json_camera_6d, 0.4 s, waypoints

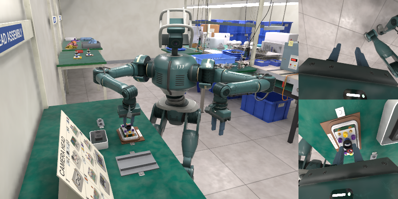R -112 132 1204, -9 80 60, -95 11 -29, 27. L 335 151 1105, 2 93 36, -39 -33 86, 45. Base. Camera 1434, 0 -93 -36
{"right": {"position": [-0.112, 0.132, 1.204], "rotation": [0.296, 0.591, -0.751, -0.951, 0.112, -0.287], "gripper": 0.027}, "left": {"position": [0.335, 0.151, 1.105], "rotation": [-0.921, 0.155, -0.358, -0.390, -0.326, 0.861], "gripper": 0.045}, "base": [0.000, 0.000, 0.000]}

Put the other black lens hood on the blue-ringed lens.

{"right": {"position": [-0.112, 0.142, 1.209], "rotation": [0.296, 0.557, -0.776, -0.951, 0.102, -0.291], "gripper": 0.025}, "left": {"position": [0.335, 0.152, 1.105], "rotation": [-0.921, 0.155, -0.358, -0.390, -0.326, 0.861], "gripper": 0.045}, "base": [0.000, 0.000, 0.000]}
